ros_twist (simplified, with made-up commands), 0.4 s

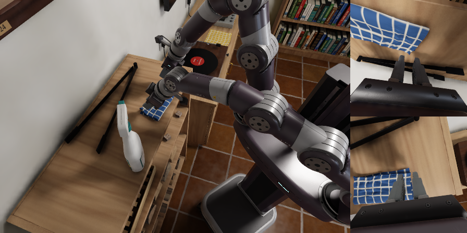R 226 -556 375, 24 -34 -91, -82 -58 0, 22. L 364 -444 374, 29 -48 -82, 81 58 -5, 22. Camera 553 68 1032, -30 -50 -82, -85 53 -1

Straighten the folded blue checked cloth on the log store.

right_twist: {linear: {x: -0.014, y: 0.017, z: 0.051}, angular: {x: 0.00, y: 0.00, z: 0.00}}
right_gripper: {position: 0.022}
left_twist: {linear: {x: -0.012, y: 0.018, z: 0.052}, angular: {x: 0.00, y: 0.00, z: 0.00}}
left_gripper: {position: 0.022}
